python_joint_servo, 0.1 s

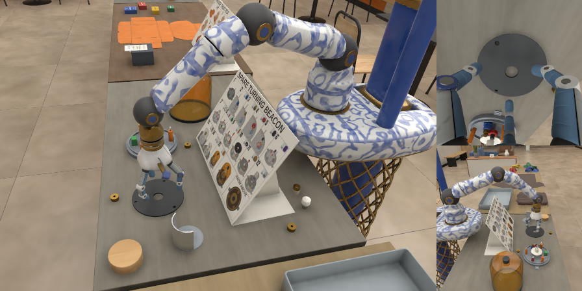R joints -17 63 -6 68 6 51 26, 623 133 46, -2 -3 -100, 97 -26 -1, 93, tips 0 -59 147, 44 26 147, -46 26 147. Torso joints 582. Base. Camera 635 848 722, -20 -77 -60, -97 23 4
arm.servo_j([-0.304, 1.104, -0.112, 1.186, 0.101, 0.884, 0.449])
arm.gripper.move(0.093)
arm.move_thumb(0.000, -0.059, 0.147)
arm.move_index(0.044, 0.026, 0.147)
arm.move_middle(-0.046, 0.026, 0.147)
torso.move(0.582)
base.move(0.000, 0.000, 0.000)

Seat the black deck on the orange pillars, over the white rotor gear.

arm.servo_j([-0.326, 1.106, -0.153, 1.185, 0.131, 0.892, 0.582])
arm.gripper.move(0.074)
arm.move_thumb(0.000, -0.051, 0.147)
arm.move_index(0.034, 0.020, 0.141)
arm.move_middle(-0.036, 0.020, 0.143)
